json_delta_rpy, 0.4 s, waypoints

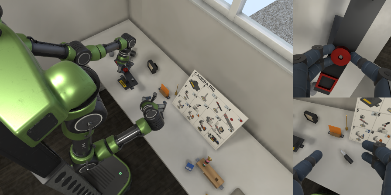R 474 -220 1088, 75 14 -64, 18 -98 0, 69, tips 0 -44 146, 12 42 147, -12 42 147. L 609 145 947, 7 -1 -100, -100 1 -7, 23, tips 0 20 144, 12 -21 146, -12 -19 145. Base. Camera -44 -564 2124, 41 33 -85, 62 -78 0

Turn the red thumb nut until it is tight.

{"right": {"position": {"x": -0.2, "y": 0.1, "z": 0.1}, "thumb": {"thumb_x": 0.0, "thumb_y": -0.1, "thumb_z": -0.7}, "index": {"index_x": 0.0, "index_y": 0.3, "index_z": 0.0}, "middle": {"middle_x": 0.0, "middle_y": 0.3, "middle_z": 0.0}}, "left": {"position": {"x": 0.5, "y": 0.6, "z": 0.1}, "rotation": {"roll": 0.1, "pitch": 0.4, "yaw": -57.1}, "grip": 0.07, "thumb": {"thumb_x": 0.0, "thumb_y": -17.8, "thumb_z": -6.8}, "index": {"index_x": 0.0, "index_y": 16.7, "index_z": -5.9}, "middle": {"middle_x": 0.0, "middle_y": 14.3, "middle_z": -4.9}}, "base": {"forward": 0.1, "left": 0.0, "turn_left": 0.0}}
